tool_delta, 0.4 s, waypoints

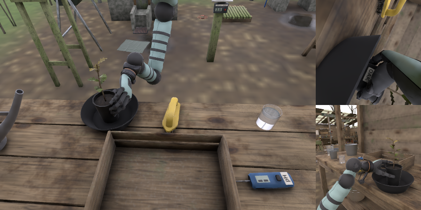R -218 548 541, -80 29 -52, 56 4 -83, 82, tips 15 0 125, 25 98 127, 5 97 125, -15 98 122, -38 94 107. Base. Camera 624, -3 72 70, 100 4 0

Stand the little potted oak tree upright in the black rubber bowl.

R500500500500500500503t500499500i500501500m500501500r500501500l500501500
